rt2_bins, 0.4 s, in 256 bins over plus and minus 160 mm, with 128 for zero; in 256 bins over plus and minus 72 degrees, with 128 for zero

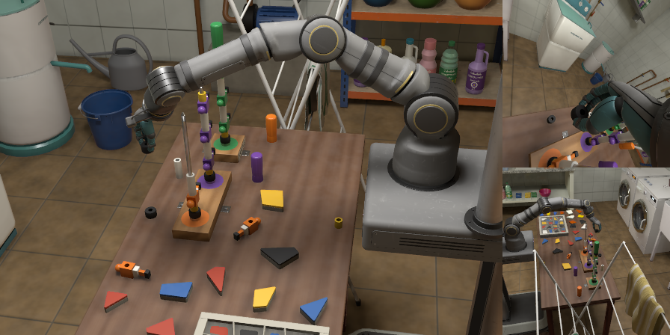R 656 41 237, 4 3 -100, 64 -77 0, 20, tips 13 23 104, 21 56 105, 5 55 105. Base. Camera 158 1237 1069, 18 -79 -58, -98 -19 -4

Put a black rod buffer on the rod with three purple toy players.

0 102 75 175 128 129 127 238 128 128 128 128 128 128 128 128 128 128 128 128
